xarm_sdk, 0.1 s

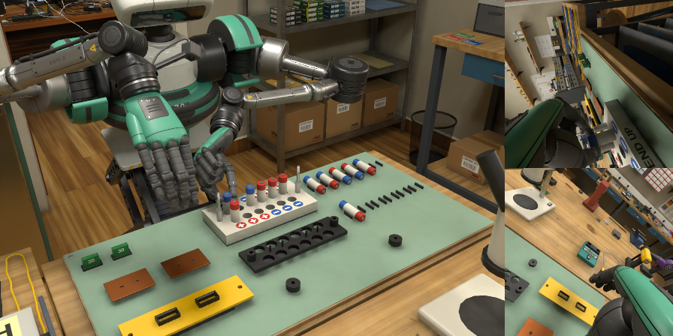R 573 -177 1091, 0 0 -100, 100 2 0, 96, tips 15 -12 123, 21 106 124, 4 106 125, -13 107 122, -28 104 102. L 457 -34 957, 86 2 -52, -3 100 0, 5, tips 15 -34 125, 15 -63 125, 6 -44 66, -10 -42 58, -21 -41 53. Base. Camera 1207 -392 1475, -76 43 -49, 50 87 -3
right.set_servo_cartesian([572.9, -176.8, 1091.0, 180.0, 0.0, 91.1])
right.set_gripper_position(850)
right.move_thumb(15.0, -12.1, 123.1)
right.move_index(21.1, 105.7, 124.2)
right.move_middle(4.0, 106.3, 125.3)
right.move_ring(-12.5, 106.7, 121.6)
right.move_little(-28.1, 104.4, 102.2)
left.set_servo_cartesian([456.6, -34.0, 957.1, -179.5, 58.8, -178.0])
left.set_gripper_position(44)
left.move_thumb(15.4, -33.8, 124.8)
left.move_index(15.5, -63.2, 125.5)
left.move_middle(6.3, -44.4, 65.6)
left.move_ring(-9.7, -41.8, 58.3)
left.move_little(-21.2, -40.6, 53.0)
base.move(0.0, 0.0, 0.0)

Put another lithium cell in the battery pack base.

right.set_servo_cartesian([572.8, -176.7, 1091.0, 180.0, 0.0, 91.1])
right.move_thumb(14.9, -12.0, 123.1)
left.set_servo_cartesian([456.5, -34.0, 957.4, -179.5, 58.8, -178.0])
left.set_gripper_position(0)
left.move_thumb(15.4, -37.8, 123.8)
left.move_index(15.5, -59.2, 124.5)
left.move_middle(6.2, -44.5, 65.8)
left.move_ring(-9.8, -42.3, 57.7)
left.move_little(-20.9, -40.6, 53.2)
base.move(0.0, -0.2, 0.0)
